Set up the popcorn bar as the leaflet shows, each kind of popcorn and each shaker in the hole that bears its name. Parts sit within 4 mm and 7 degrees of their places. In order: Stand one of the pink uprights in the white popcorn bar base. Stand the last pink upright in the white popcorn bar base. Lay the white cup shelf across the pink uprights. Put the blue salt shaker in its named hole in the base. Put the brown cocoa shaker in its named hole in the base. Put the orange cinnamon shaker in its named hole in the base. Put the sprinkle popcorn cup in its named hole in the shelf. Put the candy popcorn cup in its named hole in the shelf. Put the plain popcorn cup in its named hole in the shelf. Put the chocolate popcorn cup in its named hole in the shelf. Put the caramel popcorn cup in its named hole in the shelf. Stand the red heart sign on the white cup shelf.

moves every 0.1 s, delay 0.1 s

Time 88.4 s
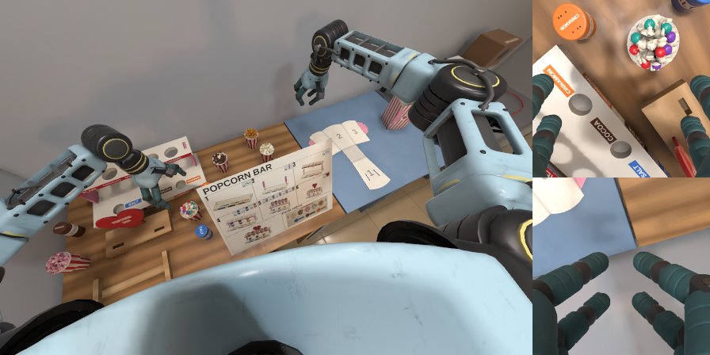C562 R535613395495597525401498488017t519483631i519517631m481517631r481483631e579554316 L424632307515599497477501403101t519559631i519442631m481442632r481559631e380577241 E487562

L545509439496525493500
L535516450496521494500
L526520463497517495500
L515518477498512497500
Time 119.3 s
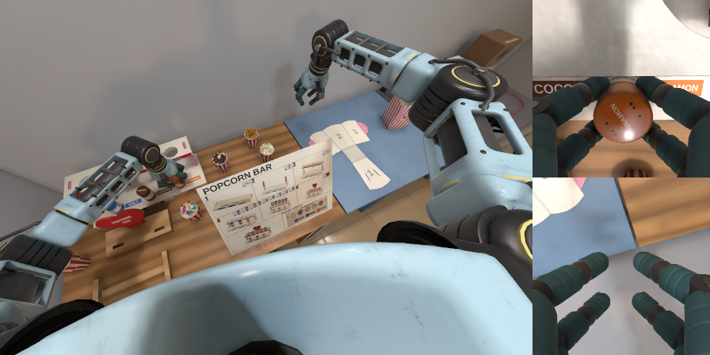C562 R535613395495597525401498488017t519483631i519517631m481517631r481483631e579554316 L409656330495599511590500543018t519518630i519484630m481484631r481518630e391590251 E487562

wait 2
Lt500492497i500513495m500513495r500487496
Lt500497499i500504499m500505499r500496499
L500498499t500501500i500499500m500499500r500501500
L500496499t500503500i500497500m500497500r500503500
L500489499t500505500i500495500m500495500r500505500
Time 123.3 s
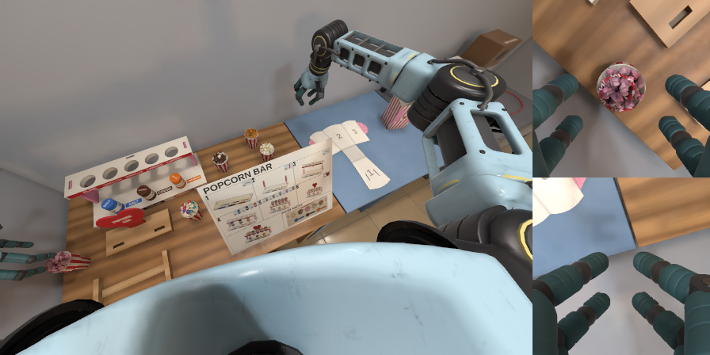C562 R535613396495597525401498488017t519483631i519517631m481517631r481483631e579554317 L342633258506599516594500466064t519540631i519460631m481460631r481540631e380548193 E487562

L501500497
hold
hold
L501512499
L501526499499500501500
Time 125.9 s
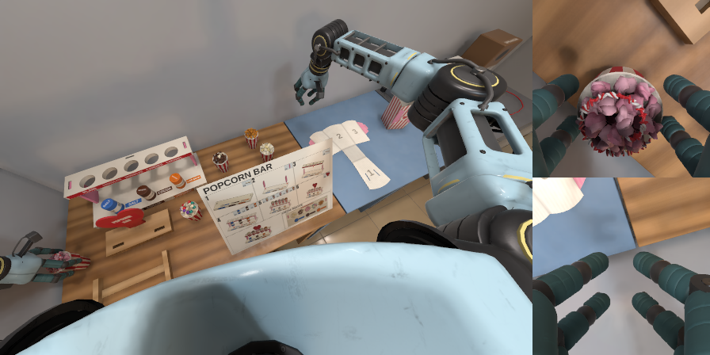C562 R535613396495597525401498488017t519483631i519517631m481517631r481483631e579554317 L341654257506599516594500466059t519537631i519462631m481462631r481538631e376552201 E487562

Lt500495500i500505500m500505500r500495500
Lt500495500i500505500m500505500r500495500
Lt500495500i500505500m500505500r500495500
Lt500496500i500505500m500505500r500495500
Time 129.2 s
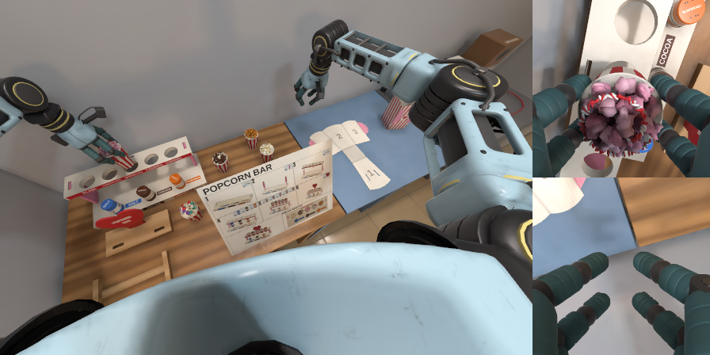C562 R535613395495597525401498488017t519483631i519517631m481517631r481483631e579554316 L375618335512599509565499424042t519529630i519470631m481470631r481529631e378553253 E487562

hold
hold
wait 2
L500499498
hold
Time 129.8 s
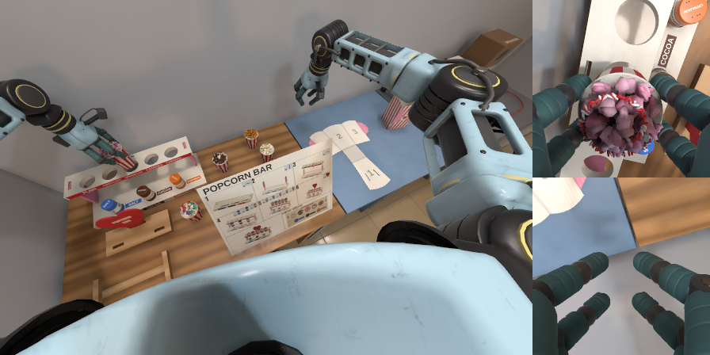C562 R535613395495597525401498488017t519483631i519517631m481517631r481483631e579554316 L376618335512599510565500424042t519529630i519470631m481470631r481529631e378553253 E487562

L500499498
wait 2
L501501499
L501504499
L501512499
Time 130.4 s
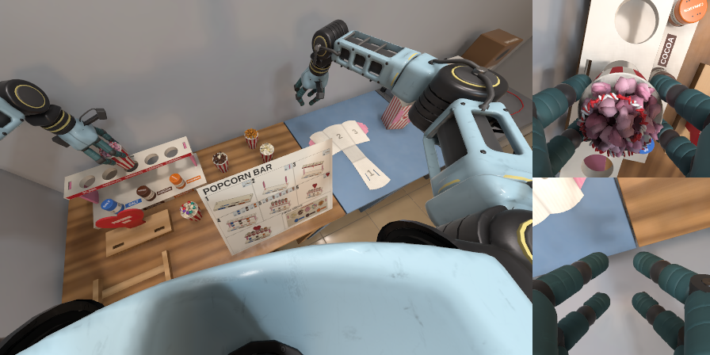C562 R535613395495597525401498488017t519483631i519517631m481517631r481483631e579554316 L375619335512599510565500424042t519529630i519470631m481470631r481529631e378553253 E487562

L500519499
L500525498
L500527499e504508507
L501526498e504507507
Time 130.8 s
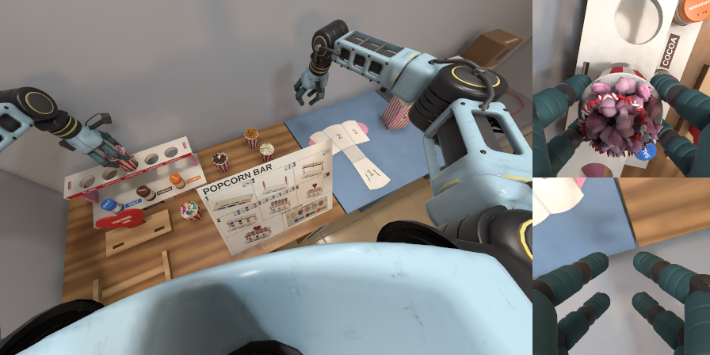C562 R535613395495597525401498488017t519483631i519517631m481517631r481483631e579554316 L375624335512599510565500424042t519529630i519470631m481470631r481529631e379555254 E487562

L501522499
L501517499
L501512499
L501508498
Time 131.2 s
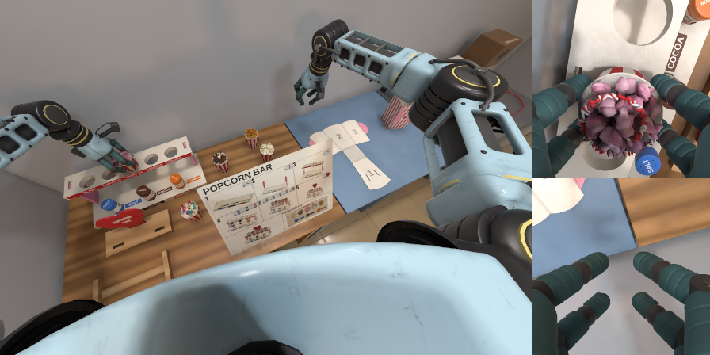C562 R535613395495597525401498488017t519483631i519517631m481517631r481483631e579554316 L375632335512599510565500424042t519529630i519470631m481470631r481529631e380557256 E487562

hold
hold
hold
L500500499
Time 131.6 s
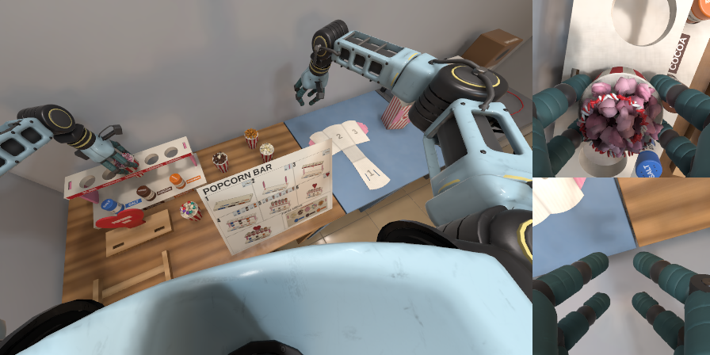C562 R535613395495597525401498488017t519483631i519517631m481517631r481483631e579554316 L375633335512599510565500424042t519529630i519471631m481470631r481529631e380558256 E487562

hold
Lt499494499i500510498m500509498r500490498
Lt500498500i500503500m500503500r500497500
L501499499t500501500i500499500m500499500r500501500
Lt500503500i500497500m500497500r500503500
L501497499t500505500i500495500m500495500r500505500
L500489499t500511500i500490500m500490500r500511500
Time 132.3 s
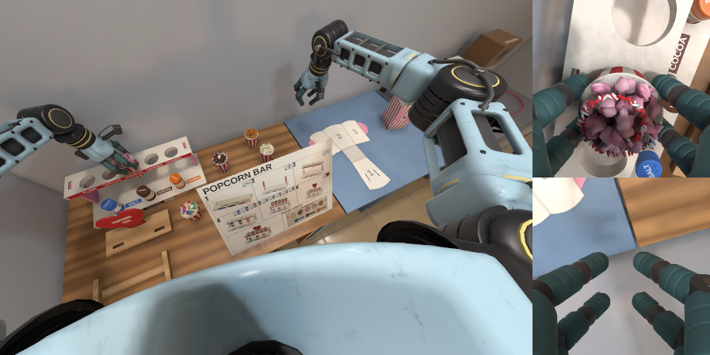C562 R535613395495597525401498488017t519483631i519517631m481517631r481483631e579554316 L375633335512599510565500424046t519531631i519468631m481468631r481531631e380558256 E487562

L500479499t500509500i500492500m500493500r500509500
L501466498t500505500r500506500
L503456497500501500500i500498500r500502500
L511449492500503500500
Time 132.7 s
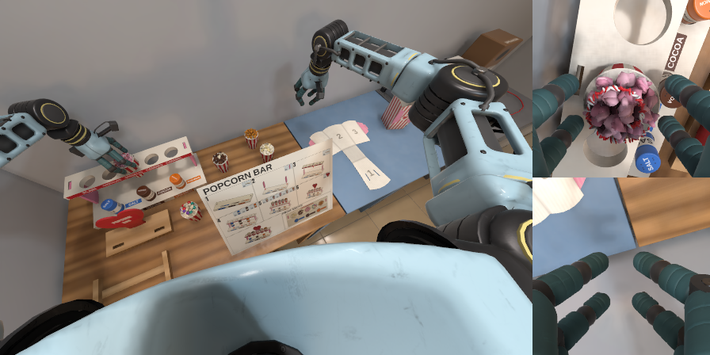C562 R535613395495597525401498488017t519483631i519517631m481517631r481483631e579554316 L375628335512599510565500424064t519540631i519460631m481460631r481540631e379556255 E487562

L521449485500505500500
L536467475500506500500
L549489467500507500500e490493475
L557509462499507499500
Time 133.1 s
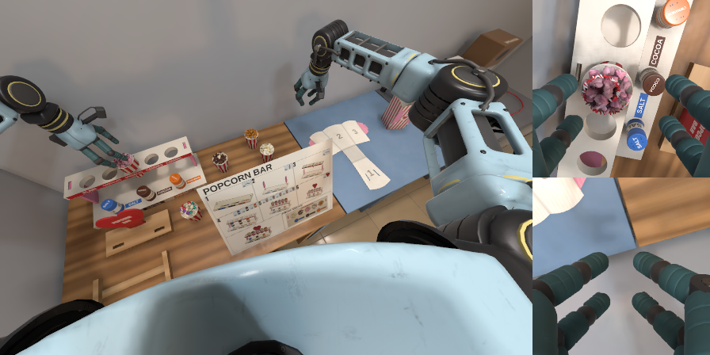C562 R535613395495597525401498488017t519483631i519517631m481517631r481483631e579554316 L380614331512599510562501421065t519540631i519460631m481460631r481540631e376552249 E487562

L560521459499508499500
L561527458499508498500
L561528458500508498500
L562528458500508498500
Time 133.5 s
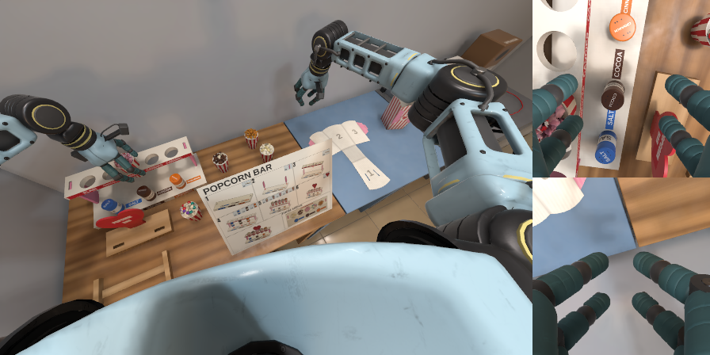C562 R535614395495597525401498488017t519483631i519517631m481517631r481483631e579554316 L401619318512599509554501416065t519540631i519460631m481460631r481540631e373553239 E487562

L561528459500508498500
L558527460500507498500
L554525463500507498500
L546521469499506499500e502507508
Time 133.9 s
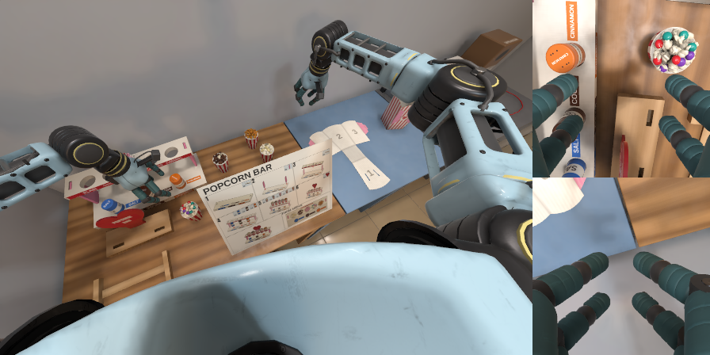C562 R535614395495597525401498488017t519483631i519517631m481517631r481483631e579554316 L419628306514599508547501412065t519540631i519460631m481460631r481540631e373555238 E487562

L537517475499505499500e502503510
L524510484e501502507
hold
L505502495
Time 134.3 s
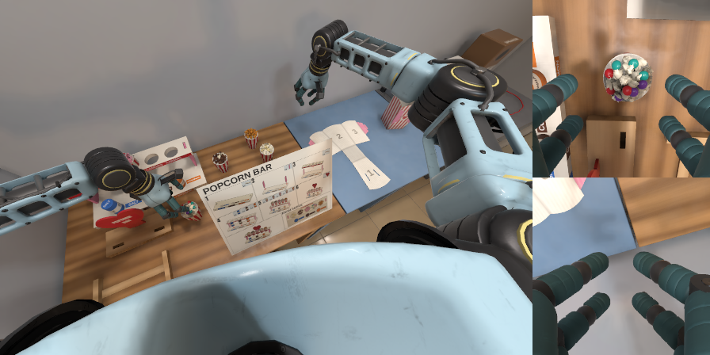C562 R535613395495597525401498488017t519483631i519517631m481517631r481483631e579554316 L430633299515599507543500410065t519540631i519460631m481460631r481540631e374556240 E487562

hold
hold
hold
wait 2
L500512499
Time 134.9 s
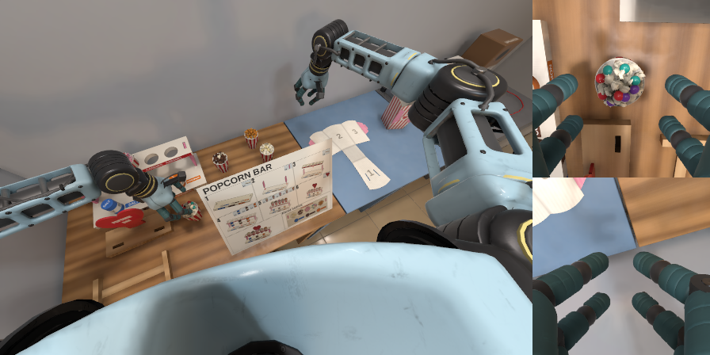C562 R535613395495597525401498488017t519483631i519517631m481517631r481483631e579554316 L431633298515599507543500409065t519540631i519460631m481460631r481540631e374556240 E487562

L500526499
L500541499
L500548499501500500500
L500546499
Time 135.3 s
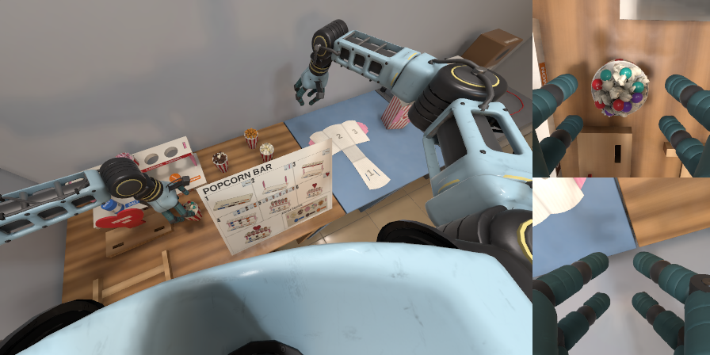C562 R535613395495597525401498488017t519483631i519517631m481517631r481483631e579554316 L431642299515599507543499410065t519540631i519460631m481460631r481540631e374559242 E487562

L500539499
L500526498
hold
hold
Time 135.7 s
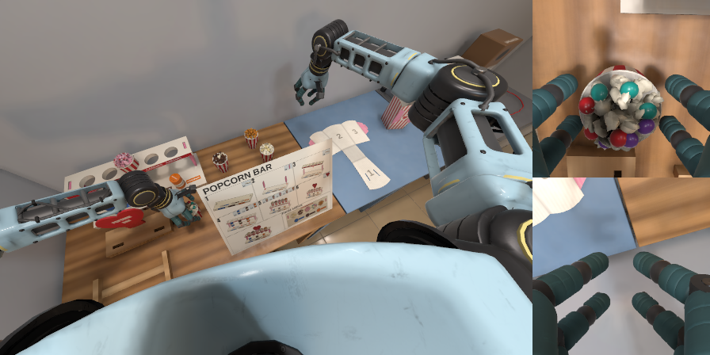C562 R535613395495597525401498488017t519483631i519517631m481517631r481483631e579554316 L431654298516599507543500410065t519540631i519460631m481460631r481540631e376564244 E487562

hold
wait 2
Lt499495501i500504500m500505500r500495500
hold
Lt500495500i500504500m500505500r500495500
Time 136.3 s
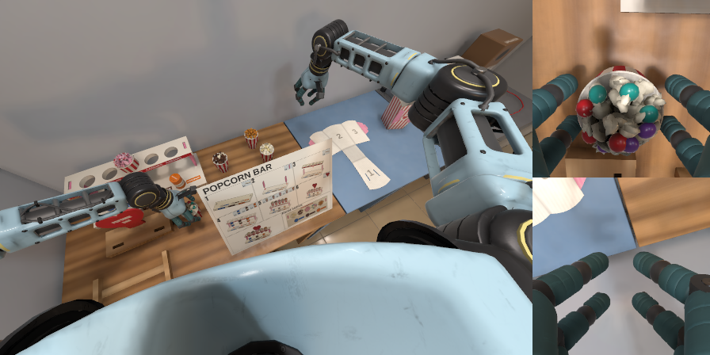C562 R535613395495597525401498488017t519483631i519517631m481517631r481483631e579554316 L431654298515599508543500410061t519538631i519461632m481462631r481538631e376564245 E487562

Lt500495500i500505500m500505500r500495500
Lt500495500i500505500m500505500r500495500
Lt500495500i500505500m500505500r500495500
Lt500495500i500505500m500505500r500495500
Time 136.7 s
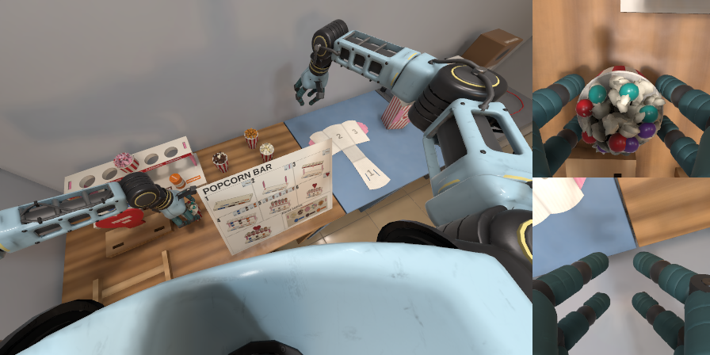C562 R535613395495597525401498488017t519483631i519517631m481517631r481483631e579554316 L431654298515599508543500410051t519532631i519466632m481467631r481533631e376564245 E487562

Lt500499500i500505500m500501500r500495500
Li500500499r500495500
Lt500497499i500504499m500504499r500497499
Lt500493498i500509498m500510498r500493498
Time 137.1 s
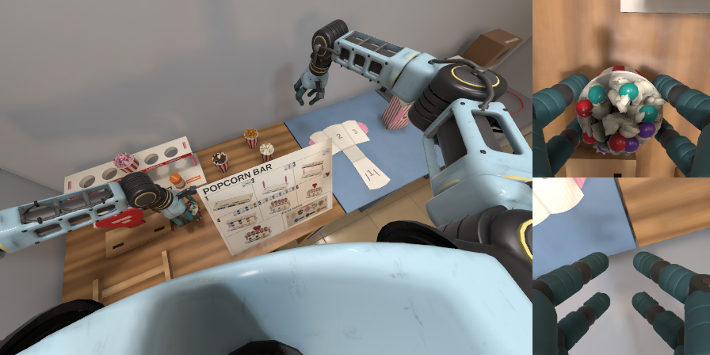C562 R535613395495597525401498488017t519483631i519517631m481517631r481483631e579554316 L431654298515599508543500410047t519531632i519467631m481468631r481529632e376564245 E487562

Lt500490498i500515497m500515497r500488497
L500495499i500515497m500515497r500487497
L500486500t500491498
L499473502
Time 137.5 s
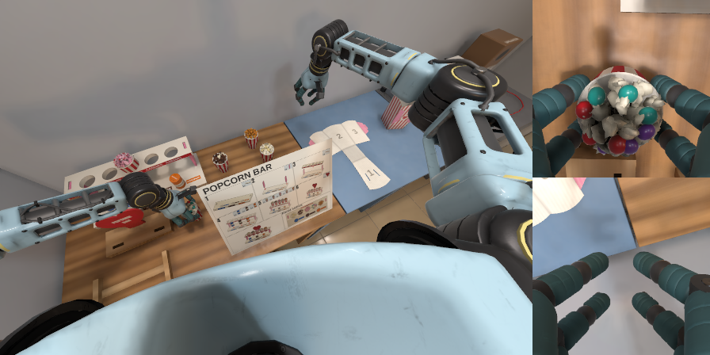C562 R535613395495597525401498488017t519483631i519517631m481517631r481483631e579554316 L431654298515599508543500410043t519529631i519470631m481470631r481528631e376564244 E487562

L496460505e495483494
L490451512
L481445521
L471447532
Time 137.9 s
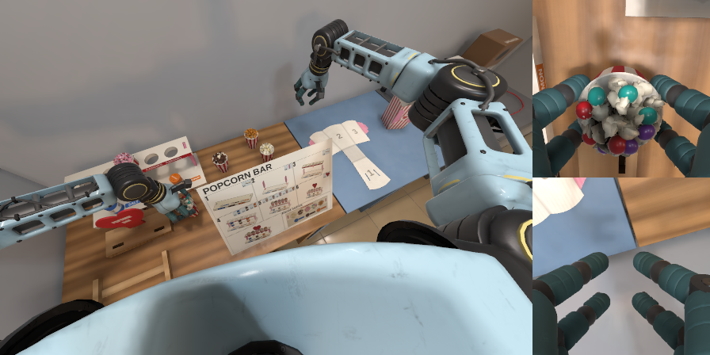C562 R535613395495597525401498488017t519483631i519517631m481517631r481483631e579554316 L429643300515598508543501410043t519529631i519470631m481470631r481528631e375560242 E487562

L463451542
L458459548499500501500
L455465552
L453470554e509491528
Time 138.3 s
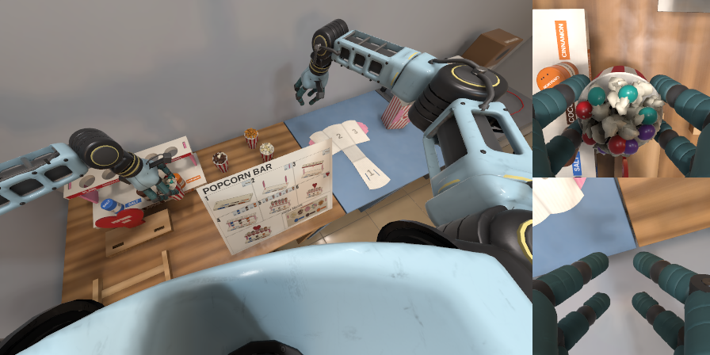C562 R535613395495597525401498488017t519483631i519517631m481517631r481483631e579554316 L417627314515599507543500410043t519529631i519470631m481470631r481528631e375554245 E487562

L452472555e512493532
L453474554e515493536
L455478551e518495538
L461486544
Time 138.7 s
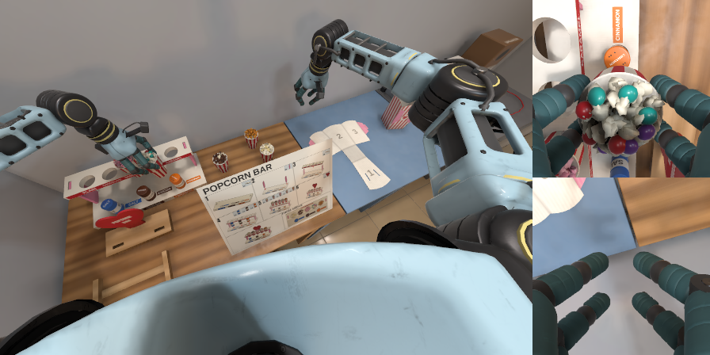C562 R535613395495597525401498488017t519483631i519517631m481517631r481483631e579554316 L402618332515599506542499409043t519529631i519470631m481470631r481528631e379552255 E487562

L470499533
L480508521
L490509510
hold
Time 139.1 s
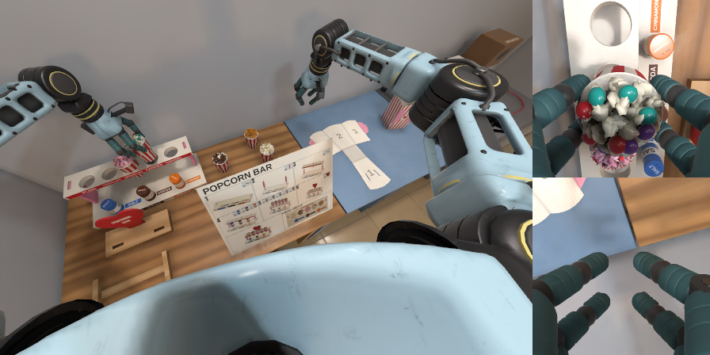C562 R535613395495597525401498488017t519483631i519517631m481517631r481483631e579554316 L393617342516599506543499410043t519529631i519470631m481470631r481528631e383552261 E487562

hold
L500500499501500501500
hold
hold
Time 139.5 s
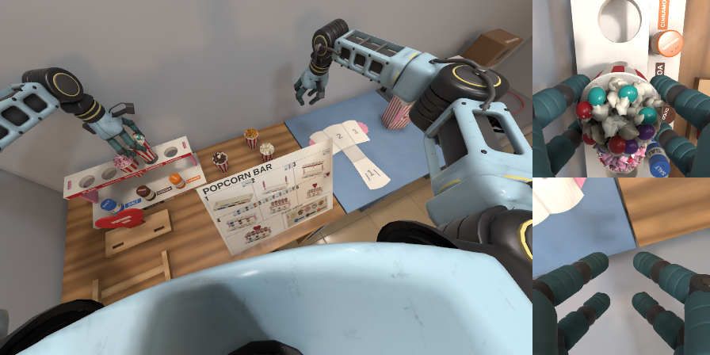C562 R535613395495597525401498488017t519483631i519517631m481517631r481483631e579554316 L391618343515599507543500410043t519529631i519470631m481470631r481528631e383553263 E487562

L500501499
L501504499
L501512499
L501519499
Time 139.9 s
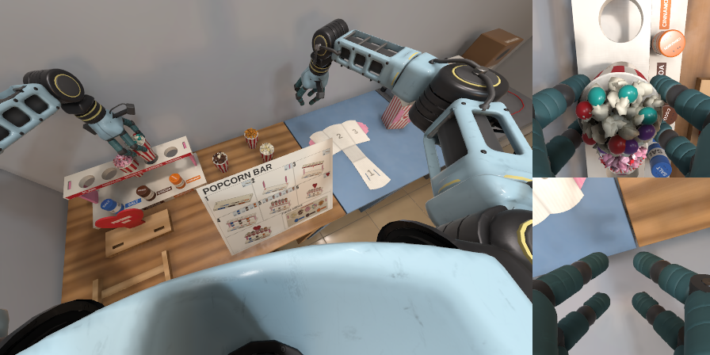C562 R535613395495597525401498488017t519483631i519517631m481517631r481483631e579554316 L391619343514599507543500410043t519529631i519470631m481470631r481528631e383553263 E487562

L500525499
L500527499
L500526499
L500523499
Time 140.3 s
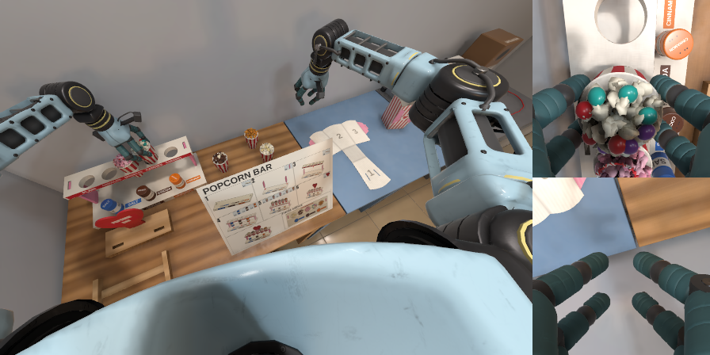C562 R535613395495597525401498488017t519483631i519517631m481517631r481483631e579554316 L391627343514599507543500409043t519529631i519470631m481470631r481528631e384556263 E487562

L501518498
L501513498
hold
hold
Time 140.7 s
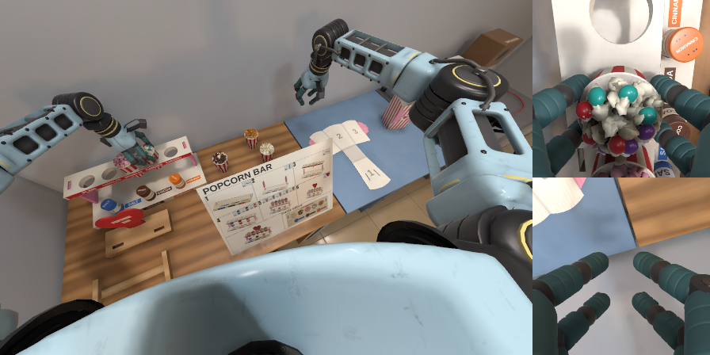C562 R535613395495597525401498488017t519483631i519517631m481517631r481483631e579554316 L391633343514599507543500410043t519529631i519470631m481470631r481528631e385559264 E487562

hold
hold
Lt500496500i500507499m500507499r500493499
L500498499t500501500i500501500m500501500r500501500
Lt500502500i500498500m500498500r500502500
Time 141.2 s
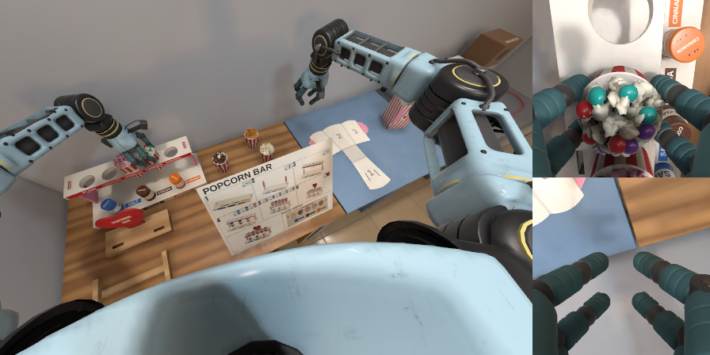C562 R535613395495597525401498488017t519483631i519517631m481517631r481483631e579554316 L391633343514599507543500410044t519529631i519469631m481470631r481528631e385559264 E487562

L501496499t500504500i500496500m500496500r500504500
L501487499t500509500i500490500m500490500r500511500
L501476499t500510500i500490500m500489500r500511500
L502461499t500506500i500494500m500494500r500507500e497482498
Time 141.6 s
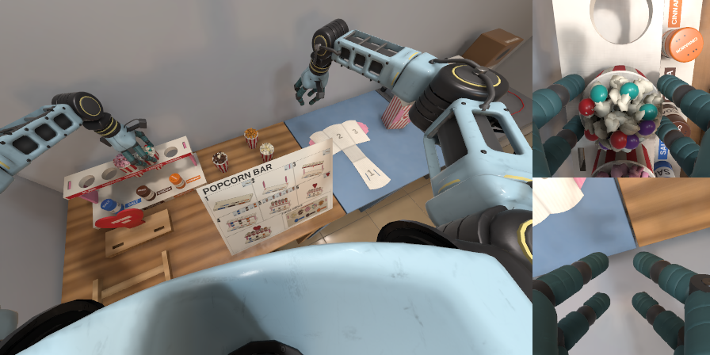C562 R535613395495597525401498488017t519483631i519517631m481517631r481483631e579554316 L391631343514599507543500410057t519536631i519463631m481464631r481536631e385559264 E487562

L507451498500499500500i500499500
L527454497500497500500
L550465497499496500500
L570481496499494500500
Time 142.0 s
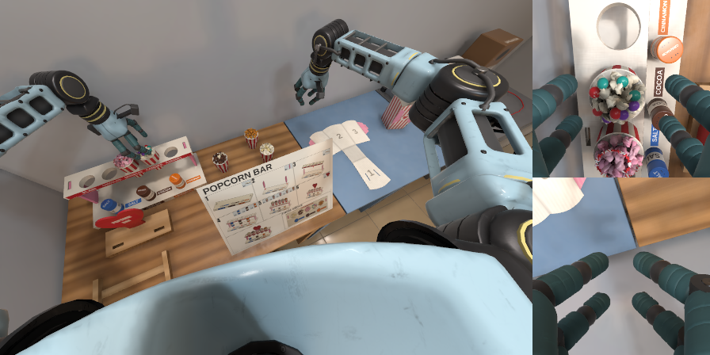C562 R535613395495597525401498488017t519483631i519517631m481517631r481483631e579554316 L396618343514599508544501410065t519540631i519460631m481460631r481540631e383553263 E487562

L580492496499494499500e510495514
L585499495500493499500e514497519
L585502495500493499500e519498524
L586503495500493499500e522500525
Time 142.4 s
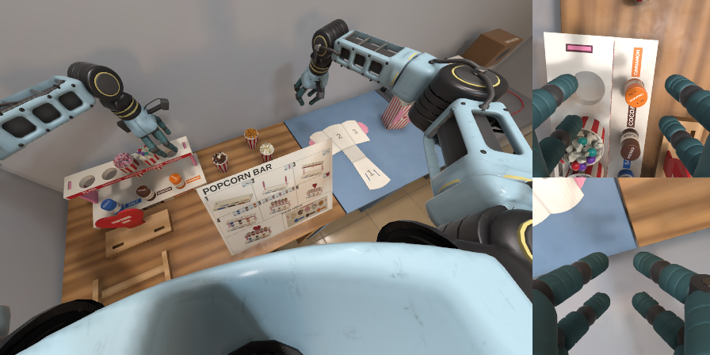C562 R535613395495597525401498488017t519483631i519517631m481517631r481483631e579554316 L424615342513599508551500414064t519540631i519460631m481460631r481540631e387551267 E487562

L585504495500494498500e527500529
L582504495500494498500e531503530
L577503495501494499500e533501530
L566502495501495499500
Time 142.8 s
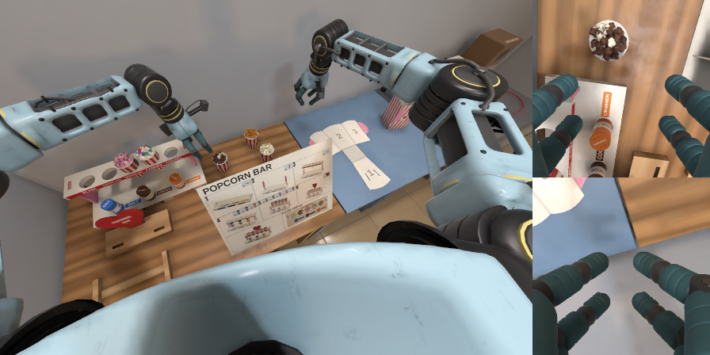C562 R535613395495597525401498488017t519483631i519517631m481517631r481483631e579554316 L447616342513599509557500418064t519540631i519460631m481460631r481540631e393551274 E487562

L553502496501496499500
L534501497
hold
L506500498500499499500
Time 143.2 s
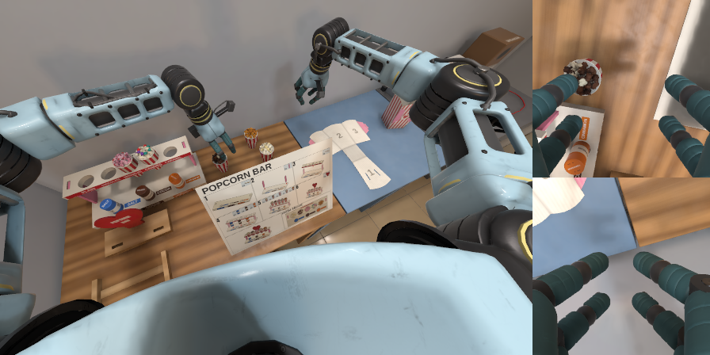C562 R535612395495597525401498488017t519483631i519517631m481517631r481483631e579553316 L463616341513599510560500420064t519540631i519460631m481460631r481540631e402550282 E487562

hold
hold
hold
hold
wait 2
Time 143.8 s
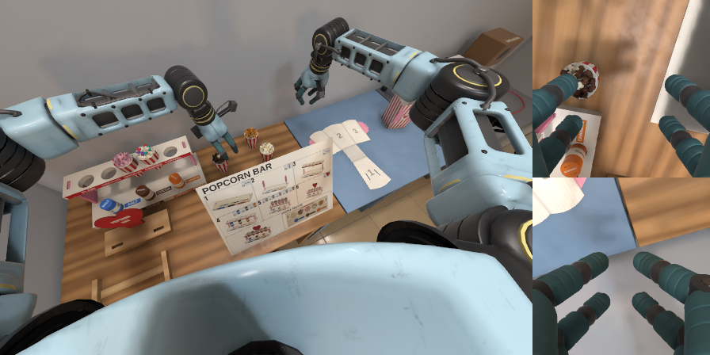C562 R535612395495597525401498488017t519483631i519517631m481517631r481483631e579554316 L464616341514599510561500420064t519540631i519460631m481460631r481540631e402550282 E487562

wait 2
B503498495
B511493481
L500500500 B522486463
B529481449
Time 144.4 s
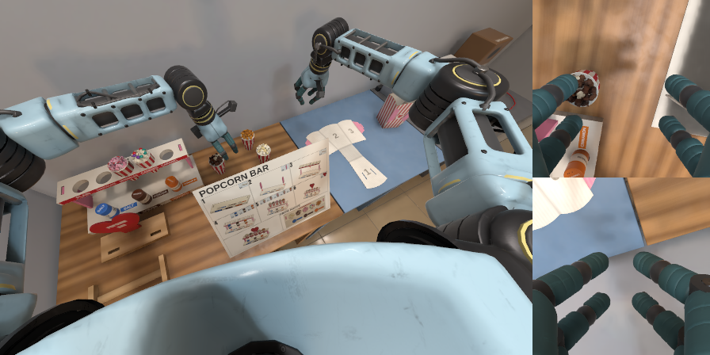C562 R536611396495596526401499488017t519483631i519517631m481517631r481483631e578554318 L464616342514598511561500420064t519540631i519460631m481460631r481540631e402551281 E487562

B532479445
B529481450
B521486464
B509494483
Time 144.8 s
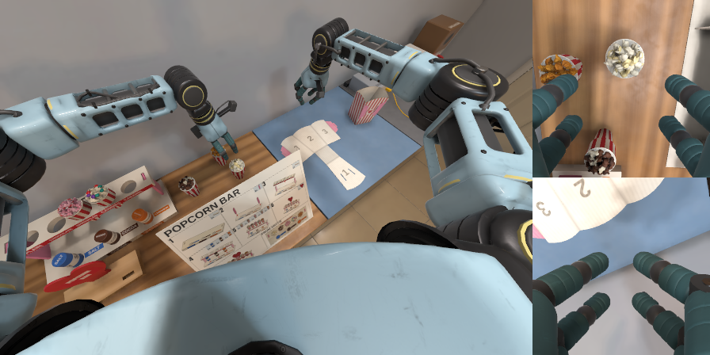C563 R535614394494597525401497488017t519483631i519517631m481517631r481483631e578553313 L463617340513599509561499420064t519540631i519460631m481460631r481540631e401550278 E487562

hold
hold
hold
hold
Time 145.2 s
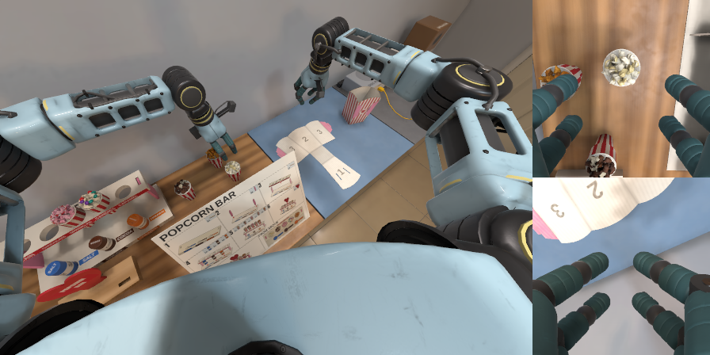C562 R535611395495596526401498488017t519483631i519517631m481517631r481483631e580553317 L464616341514598511561500421064t519540631i519460631m481460631r481540631e402550283 E487562

hold
hold
hold
hold
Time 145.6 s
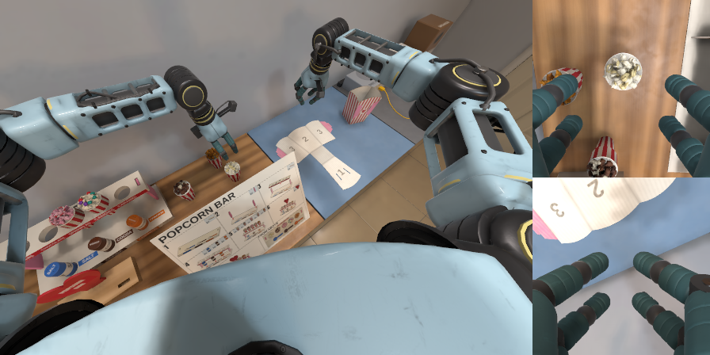C563 R535613395495597525401498488017t519483631i519517631m481517631r481483631e579553315 L464616341514599510561500420064t519540631i519460631m481460631r481540631e402550281 E487562

hold
hold
hold
hold
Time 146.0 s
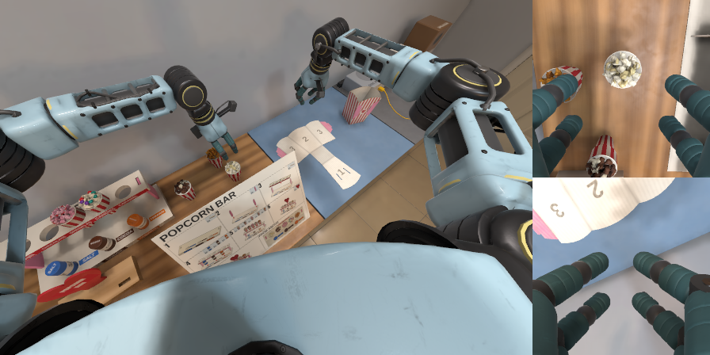C562 R535612395495597525401498488017t519483631i519517631m481517631r481483631e579554316 L464616341514599510561500420064t519540631i519460631m481460631r481540631e402550282 E487562

hold
L501508498
L503518498
L503529498
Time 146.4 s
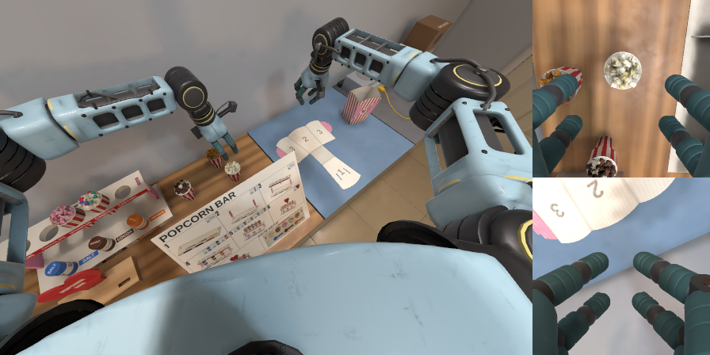C562 R535612395495597525401498488017t519483631i519517631m481517631r481483631e579554316 L464618341514599510561500420064t519540631i519460631m481460631r481540631e402552282 E487562

L502535499
L501535498
L501531498
L500521498
